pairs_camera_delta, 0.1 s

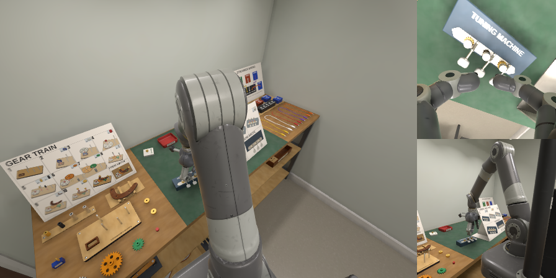R -83 172 845, 0 76 65, 43 -59 69, 16, tips 0 -21 157, 30 125 157, 0 19 160, -30 125 157. Base. Camera 766, 0 -76 -65

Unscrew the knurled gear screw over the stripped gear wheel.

position x=-3 y=+3 z=+4 rotation rx=+0.0 ry=+0.0 rz=-0.1 grip=+1 thumb thumb_x=+0 thumb_y=+0 thumb_z=+0 index index_x=+0 index_y=+1 index_z=+0 middle middle_x=+0 middle_y=+0 middle_z=+0 ring ring_x=+0 ring_y=+1 ring_z=+0 | base forward=+0 left=+0 turn_left=+0.0
